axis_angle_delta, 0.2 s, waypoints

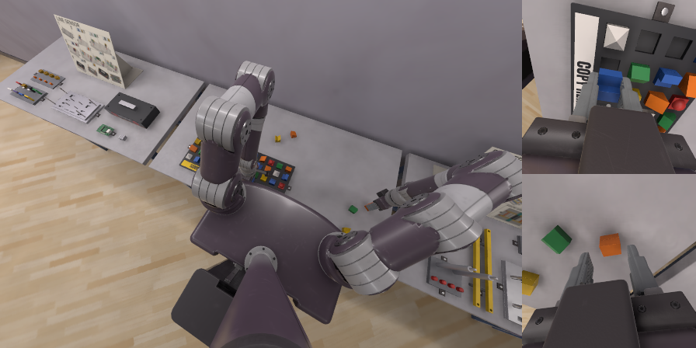R 389 -375 62, 0 -1 -100, 80 -60 1, 48. L 219 205 78, 1 0 -100, 100 7 1, 29. Base. Camera -8 27 888, 32 17 -93, 47 -88 0

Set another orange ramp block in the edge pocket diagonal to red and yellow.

right position: 0.0 -0.1 0.0; rotation: 0.97 -0.24 -0.11 0.1
left position: 0.0 -0.1 0.0; rotation: 0.76 -0.58 -0.31 0.3; gripper: 1.7
base: 0.0 0.0 0.0
